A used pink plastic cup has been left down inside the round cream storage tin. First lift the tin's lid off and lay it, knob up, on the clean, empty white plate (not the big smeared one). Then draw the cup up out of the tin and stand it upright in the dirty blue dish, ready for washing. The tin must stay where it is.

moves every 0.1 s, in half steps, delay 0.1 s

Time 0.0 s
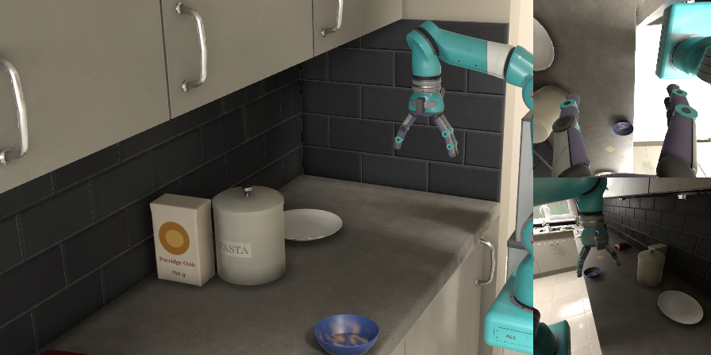C519 R582639686500600500587500451106t500437622i510562623m490562623e636602655

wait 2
R500502500e504490497
Re506478496
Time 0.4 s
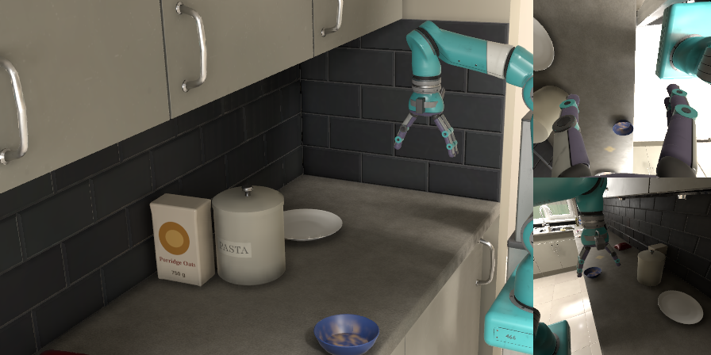C519 R582639686500600500587500451106t500437622i510562623m490562623e636601654

Re507470495
Re506466496
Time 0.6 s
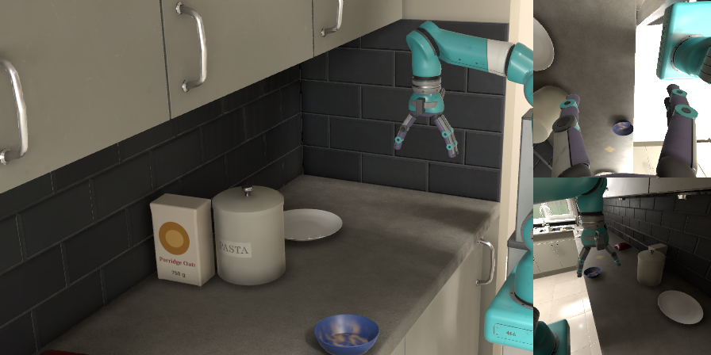C519 R582639686500600500587500451106t500437622i510562623m490562623e637598654

Re506462496
Re506462496
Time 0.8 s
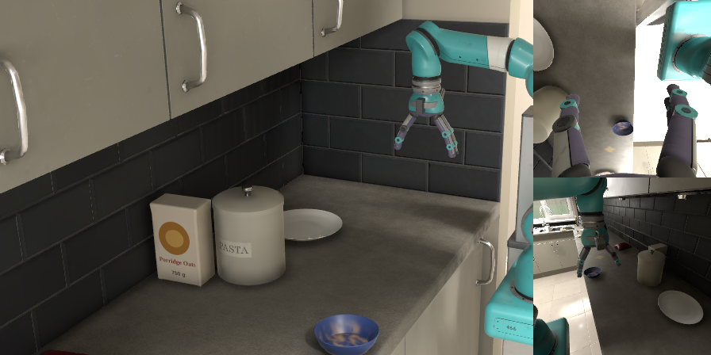C519 R582639686500600500587500451106t500437622i510562623m490562623e638594654

Re506466496
R500498500e504472497
